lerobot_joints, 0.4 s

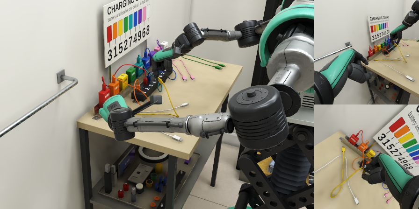R joints 53 28 -65 110 18 -93 64, 488 -40 137, 4 -7 -100, 100 -2 5, 1, tips 15 36 125, 16 58 126, 7 46 62, -10 43 55, -22 42 51. L joints 26 84 -45 97 163 -41 -69, 455 297 163, 6 -62 -78, -79 45 -42, 15, tips 15 -26 124, 15 -68 125, 6 -43 74, -10 -40 66, -21 -39 59. Torso joints 308. Base. Camera 15 1126 744, 33 -80 -50, -91 -40 4
{"right_j1.pos": 52.8, "right_j2.pos": 27.6, "right_j3.pos": -64.7, "right_j4.pos": 110.2, "right_j5.pos": 18.5, "right_j6.pos": -92.6, "right_j7.pos": 64.2, "right_grip.pos": 1, "right_thumb_x.pos": 15.5, "right_thumb_y.pos": 35.9, "right_thumb_z.pos": 124.7, "right_index_x.pos": 15.6, "right_index_y.pos": 58.2, "right_index_z.pos": 126.2, "right_middle_x.pos": 6.6, "right_middle_y.pos": 45.5, "right_middle_z.pos": 62.2, "right_ring_x.pos": -10.2, "right_ring_y.pos": 43.0, "right_ring_z.pos": 55.5, "right_little_x.pos": -22.3, "right_little_y.pos": 42.0, "right_little_z.pos": 50.5, "left_j1.pos": 26.1, "left_j2.pos": 83.8, "left_j3.pos": -45.3, "left_j4.pos": 96.7, "left_j5.pos": 162.8, "left_j6.pos": -40.8, "left_j7.pos": -68.8, "left_grip.pos": 15, "left_thumb_x.pos": 15.2, "left_thumb_y.pos": -25.9, "left_thumb_z.pos": 123.9, "left_index_x.pos": 15.3, "left_index_y.pos": -68.0, "left_index_z.pos": 125.3, "left_middle_x.pos": 6.4, "left_middle_y.pos": -43.4, "left_middle_z.pos": 74.4, "left_ring_x.pos": -9.7, "left_ring_y.pos": -40.3, "left_ring_z.pos": 66.0, "left_little_x.pos": -21.3, "left_little_y.pos": -39.0, "left_little_z.pos": 59.3, "t1.pos": 308.3, "forward.pos": 0.0, "left.pos": 0.0, "turn_left.pos": 0.0}

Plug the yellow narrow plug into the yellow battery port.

{"right_j1.pos": 51.0, "right_j2.pos": 33.5, "right_j3.pos": -54.5, "right_j4.pos": 104.0, "right_j5.pos": 29.5, "right_j6.pos": -73.2, "right_j7.pos": 62.1, "right_grip.pos": 0, "right_thumb_x.pos": 17.4, "right_thumb_y.pos": 51.7, "right_thumb_z.pos": 118.6, "right_index_x.pos": 18.6, "right_index_y.pos": 42.2, "right_index_z.pos": 120.2, "right_middle_x.pos": 6.6, "right_middle_y.pos": 45.6, "right_middle_z.pos": 62.1, "right_ring_x.pos": -10.6, "right_ring_y.pos": 42.7, "right_ring_z.pos": 55.6, "right_little_x.pos": -22.0, "right_little_y.pos": 41.9, "right_little_z.pos": 50.2, "left_j1.pos": 26.2, "left_j2.pos": 83.7, "left_j3.pos": -45.4, "left_j4.pos": 96.6, "left_j5.pos": 162.7, "left_j6.pos": -40.9, "left_j7.pos": -68.7, "left_grip.pos": 15, "left_thumb_x.pos": 15.3, "left_thumb_y.pos": -25.7, "left_thumb_z.pos": 124.0, "left_index_x.pos": 14.6, "left_index_y.pos": -68.1, "left_index_z.pos": 125.6, "left_middle_x.pos": 6.3, "left_middle_y.pos": -43.3, "left_middle_z.pos": 73.8, "left_ring_x.pos": -9.7, "left_ring_y.pos": -40.3, "left_ring_z.pos": 65.8, "left_little_x.pos": -20.6, "left_little_y.pos": -38.9, "left_little_z.pos": 58.6, "t1.pos": 308.8, "forward.pos": 0.0, "left.pos": 0.2, "turn_left.pos": 0.0}
